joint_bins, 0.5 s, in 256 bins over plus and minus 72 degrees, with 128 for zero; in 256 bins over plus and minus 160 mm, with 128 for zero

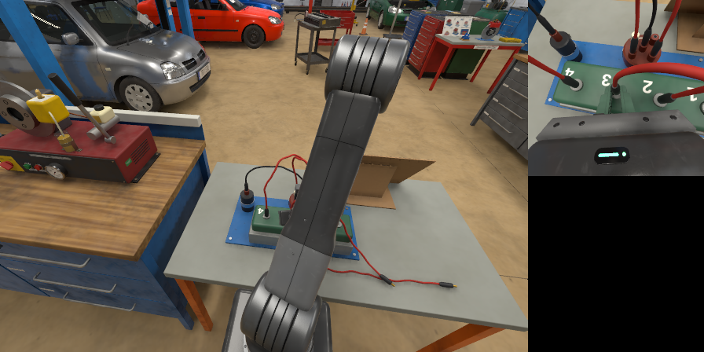R joints 20 42 123 131 29 -163, 445 -9 141, 62 16 -76, 25 -97 0, 14. Torso joints 541. Base. Camera -87 12 802, 74 11 -67, 14 -99 0

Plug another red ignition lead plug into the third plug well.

129 130 128 131 130 124 0 128 128 128 128
